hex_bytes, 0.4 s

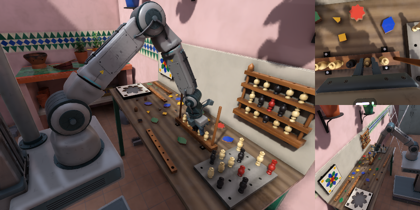R 223 515 667, 31 94 16, 46 -1 -89, 21. Base. Camera 564, 0 48 88, 100 -1 0

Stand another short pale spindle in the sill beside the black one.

7F8800814800800800FEF800800800
